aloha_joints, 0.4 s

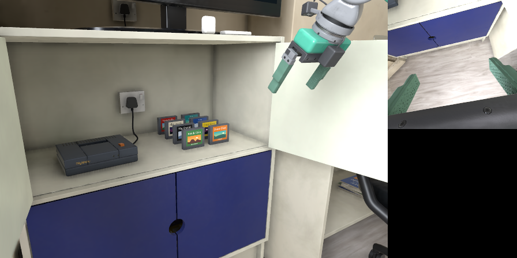R joints 84 43 -96 117 29 -77 29, 492 -97 870, 55 0 -84, 0 -100 0, 110. Torso joints 176. Base. Camera 68 404 941, 83 -48 -27, -50 -86 0
[1.473, 0.755, -1.669, 2.049, 0.512, -1.340, 0.499, 1.00, 0.176, 0.000, 0.000, 0.000]

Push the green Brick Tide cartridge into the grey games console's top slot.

[1.469, 0.760, -1.661, 2.057, 0.519, -1.350, 0.503, 1.00, 0.132, 0.000, 0.000, 0.000]
